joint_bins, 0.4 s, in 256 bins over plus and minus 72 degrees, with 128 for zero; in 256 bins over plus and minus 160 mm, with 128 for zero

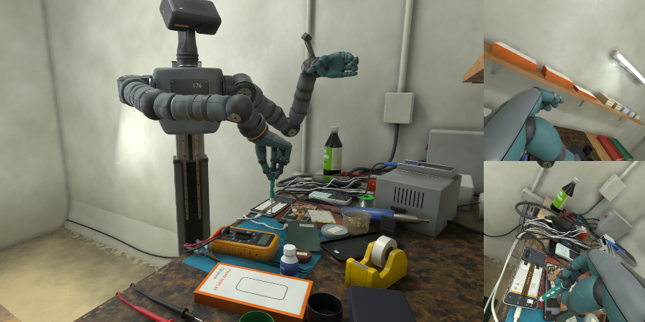R joints 80 -14 -81 39 117 -75 -74, 396 197 124, -7 11 -99, -50 86 13, 0, tips 15 39 124, 24 56 126, 6 53 125, -10 43 56, -22 42 51. L joints -27 48 86 132 88 -64 70, 321 388 411, 79 -56 -24, -61 -76 -23, 96, tips 15 12 123, 21 -106 124, 4 -106 125, -13 -107 122, -28 -104 102. Torso joints 688. Camera 1174 -46 342, -96 20 -22, 20 98 -1

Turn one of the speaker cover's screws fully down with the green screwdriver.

133 151 113 178 109 172 195 0 128 128 128 128 128 128 128 128 128 128 128 128 128 128 128 128 128 128 128 128 128 128 255 128 128 128 128 128 128 128 128 128 128 128 128 128 128 128 128
